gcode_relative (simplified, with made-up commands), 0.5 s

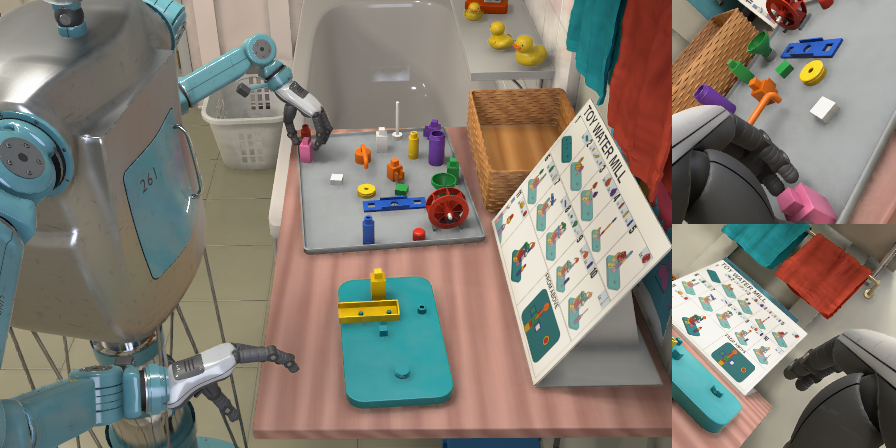R 310 -206 99, 60 30 -74, 66 34 67, 96, tips 15 -12 123, 21 106 124, 4 106 125. L 217 547 53, 0 0 -100, -99 16 0, 33, tips 14 -22 124, 21 -71 125, 4 -71 126. Base. Camera 578 -925 930, -16 79 -59, 98 18 -4

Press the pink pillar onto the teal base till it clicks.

T2 G91 G1 X0.1 Y-0.1 Z-9.2 A0.0 B0.0 C0.0 S33.4
